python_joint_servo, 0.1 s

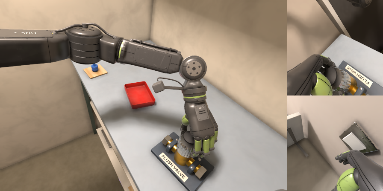R joints 29 8 -4 123 -13 -59 91, 590 -227 1210, 90 42 -7, 43 -87 24, 96, tips 15 -12 123, 21 106 124, 4 106 125, -13 107 122, -28 104 102. L joints 80 10 -87 51 115 -67 -66, 556 -22 926, 0 0 -100, 16 99 0, 52, tips 14 -14 124, 21 -81 125, 4 -80 125, -12 -77 122, -27 -79 109. Torso joints 446. Camera 290 -188 1359, 37 64 -67, 89 -46 6
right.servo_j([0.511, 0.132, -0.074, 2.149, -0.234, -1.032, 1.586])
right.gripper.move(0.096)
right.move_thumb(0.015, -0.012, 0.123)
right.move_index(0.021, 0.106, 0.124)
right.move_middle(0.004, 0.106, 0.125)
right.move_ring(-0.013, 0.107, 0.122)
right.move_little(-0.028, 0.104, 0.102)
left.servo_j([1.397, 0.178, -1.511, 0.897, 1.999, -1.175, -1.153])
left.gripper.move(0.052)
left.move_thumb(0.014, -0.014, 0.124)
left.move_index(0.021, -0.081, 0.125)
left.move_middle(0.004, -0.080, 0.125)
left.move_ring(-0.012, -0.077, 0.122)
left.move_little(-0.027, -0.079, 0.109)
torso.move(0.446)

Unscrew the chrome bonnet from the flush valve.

right.servo_j([0.514, 0.133, -0.073, 2.151, -0.232, -1.036, 1.585])
left.servo_j([1.446, 0.301, -1.627, 1.172, 1.893, -0.891, -0.682])
left.gripper.move(0.036)
left.move_thumb(0.018, -0.044, 0.117)
left.move_index(0.020, -0.064, 0.123)
left.move_middle(0.004, -0.073, 0.124)
torso.move(0.445)
